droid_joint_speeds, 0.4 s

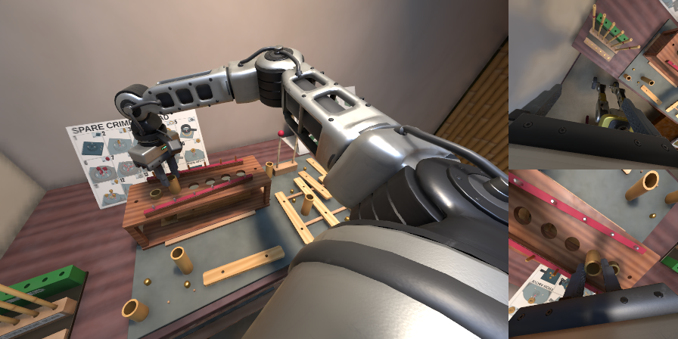R joints 103 29 -108 81 -77 80 -154, 516 -148 193, 0 0 -100, -38 92 0, 29. L joints -14 136 38 95 136 -99 30, 371 291 454, 0 0 -100, 0 -100 0, 110. Torso joints 478. Base. Head -46 40. Camera 99 -61 521, 53 -55 -64, -72 -70 0

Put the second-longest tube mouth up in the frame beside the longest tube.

[-0.13, -0.02, -0.09, -0.01, -0.08, -0.17, 0.01, 0.83, 0.00, 0.00, 0.00, 0.00, 0.00, 0.00, 0.00, 0.00, 0.000, 0.000, 0.000, 0.000, 0.00, 0.00]
